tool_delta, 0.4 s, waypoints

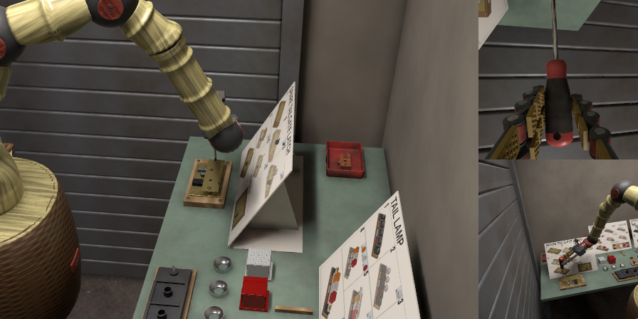R -69 873 1377, -14 40 91, -99 -1 -14, 32. Base. Camera 1078, 0 59 80, 100 0 0

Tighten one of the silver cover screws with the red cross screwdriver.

R505500503500500498468 B500500500
